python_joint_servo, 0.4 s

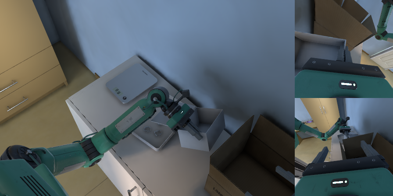R joints 41 39 -8 102 -68 86 -42, 576 -227 1161, 8 95 -30, 100 -8 1, 110. L joints 32 12 -14 97 -102 82 -27, 627 49 992, 14 -92 -38, -90 -28 33, 2. Torso joints 639. Camera 176 -269 1987, 34 47 -81, 76 -65 -5
right.servo_j([0.718, 0.681, -0.138, 1.783, -1.182, 1.498, -0.734])
right.gripper.move(0.110)
left.servo_j([0.553, 0.217, -0.237, 1.701, -1.781, 1.437, -0.464])
left.gripper.move(0.002)
torso.move(0.639)

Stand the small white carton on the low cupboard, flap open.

right.servo_j([0.721, 0.681, -0.138, 1.782, -1.181, 1.498, -0.731])
left.servo_j([0.655, 0.236, -0.386, 1.619, -1.877, 1.536, -0.585])
left.gripper.move(0.001)
torso.move(0.638)
